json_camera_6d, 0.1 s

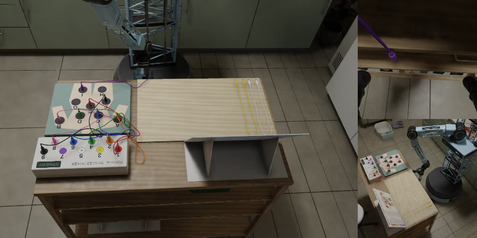R -196 -118 1797, 0 95 32, -100 3 -9, 147, tips 0 -86 176, 30 124 157, 0 84 178, -30 124 157. Base. Camera 1970, 6 -60 -80
{"arm": {"position": [-0.196, -0.118, 1.797], "rotation": [0.093, 0.314, -0.945, -0.996, 0.028, -0.089], "gripper": 0.147, "thumb": [0.000, -0.086, 0.176], "index": [0.030, 0.124, 0.157], "middle": [0.000, 0.084, 0.178], "ring": [-0.030, 0.124, 0.157]}, "base": [0.000, 0.000, 0.000]}

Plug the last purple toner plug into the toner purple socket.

{"arm": {"position": [-0.192, -0.120, 1.796], "rotation": [0.093, 0.314, -0.945, -0.996, 0.028, -0.088], "gripper": 0.129, "thumb": [0.000, -0.076, 0.176], "index": [0.030, 0.124, 0.157], "middle": [0.000, 0.074, 0.178], "ring": [-0.030, 0.125, 0.157]}, "base": [0.000, 0.000, 0.000]}
